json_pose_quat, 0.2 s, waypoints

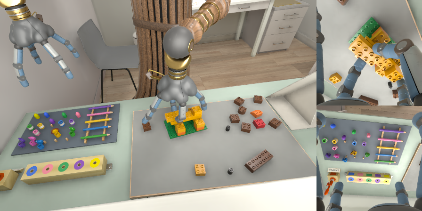R 585 -40 270, 0 0 -100, 0 100 0, 195, tips 0 -110 179, 109 0 179, 0 109 179, -109 0 179. L 430 417 104, 2 -3 -100, -66 -75 1, 24, tips 0 22 178, 123 0 175, 0 -22 178, -115 0 177. Base. Camera 807 642 595, -55 -45 -71, -56 82 -9
{"right": {"position": [0.585, -0.040, 0.270], "rotation": [0.001, 0.000, -1.000, 0.000], "gripper": 0.195, "thumb": [0.000, -0.110, 0.179], "index": [0.109, 0.000, 0.179], "middle": [0.000, 0.109, 0.179], "ring": [-0.109, 0.000, 0.179]}, "left": {"position": [0.430, 0.417, 0.104], "rotation": [0.009, 0.935, -0.354, 0.013], "gripper": 0.024, "thumb": [0.000, 0.022, 0.178], "index": [0.123, 0.000, 0.175], "middle": [0.000, -0.022, 0.178], "ring": [-0.115, 0.000, 0.177]}, "base": [0.000, 0.000, 0.000]}

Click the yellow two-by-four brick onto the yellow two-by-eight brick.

{"right": {"position": [0.585, -0.040, 0.269]}, "left": {"position": [0.429, 0.418, 0.099], "rotation": [0.008, 0.935, -0.354, 0.012], "gripper": 0.010, "thumb": [0.000, -0.004, 0.162], "index": [0.128, 0.000, 0.171], "middle": [0.000, 0.015, 0.153], "ring": [-0.116, 0.000, 0.177]}}
